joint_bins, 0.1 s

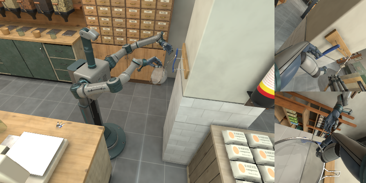R joints 108 -11 87 84 -140 -65 42, 516 330 1168, 95 5 -30, 2 97 25, 0, tips 17 43 122, 23 55 121, 3 51 123, -12 48 118, -28 50 106. L joints 127 89 73 64 -2 -87 57, 521 503 1236, 22 -97 -8, -95 -23 23, 41, tips 15 -19 122, 21 -75 123, 4 -75 123, -13 -76 120, -27 -78 107. Torso joints 791. Camera 784 -766 1897, -29 67 -68, 91 42 2

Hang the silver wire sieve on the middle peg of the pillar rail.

128 127 128 127 128 129 127 0 128 128 128 128 128 128 128 128 128 128 128 128 128 128 128 128 128 128 128 128 128 128 111 128 128 128 128 128 128 128 128 128 128 128 128 128 128 128 128
